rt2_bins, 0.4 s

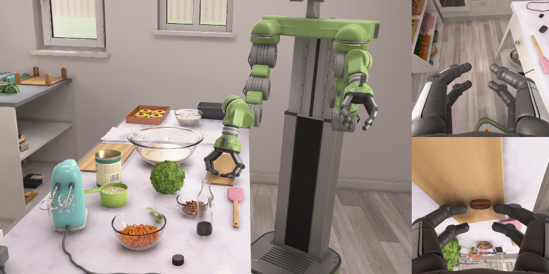R 687 5 927, 41 10 -91, -22 97 1, 40, tips 19 -28 130, 18 28 130, -18 27 131, -18 -27 130. L 475 386 1155, 64 30 -71, 43 -90 0, 31, tips 18 24 147, 18 -23 147, -18 -24 147, -18 23 147. Base. Camera 1854 785 1519, -77 -56 -30, -60 80 3

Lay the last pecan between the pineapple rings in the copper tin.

0 128 128 126 128 128 128 175 127 129 128 128 127 129 128 127 129 128 129 128 128 128 128 128 128 128 193 128 128 128 128 128 128 128 128 128 128 128 128 128 128 128
